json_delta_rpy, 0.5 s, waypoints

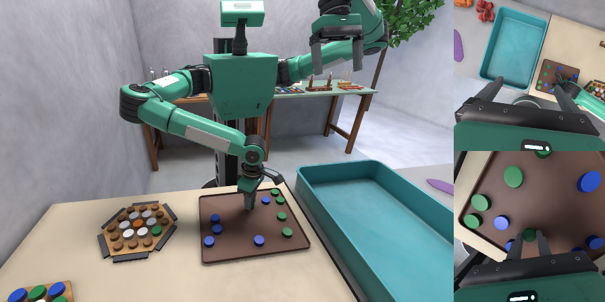R 598 -158 806, -1 0 -100, 67 -74 -1, 30. L 620 59 1230, 39 1 -92, -4 -100 -3, 110. Base. Camera 1081 -391 1313, -83 26 -50, 30 95 -1

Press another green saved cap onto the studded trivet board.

{"right": {"position": {"x": -2.2, "y": -14.3, "z": 19.9}, "rotation": {"roll": 0.3, "pitch": -0.1, "yaw": -0.1}, "grip": 0.00}, "left": {"position": {"x": -0.2, "y": -0.8, "z": 0.1}, "rotation": {"roll": 0.0, "pitch": 0.8, "yaw": -0.3}}, "base": {"forward": -0.4, "left": -0.2, "turn_left": 0.0}}
